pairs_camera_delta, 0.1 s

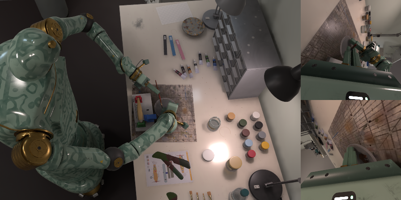R 116 34 1473, 21 -34 92, -23 89 38, 0. L 32 -43 1457, 77 60 22, 17 14 -97, 4. Base. Camera 1354, 3 -44 -90

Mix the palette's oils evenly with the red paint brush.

R: position x=-1 y=+4 z=+7 rotation rx=-0.8 ry=-0.4 rz=+0.1 | L: position x=-2 y=+5 z=-2 rotation rx=+0.4 ry=-0.3 rz=+0.0 grip=-4
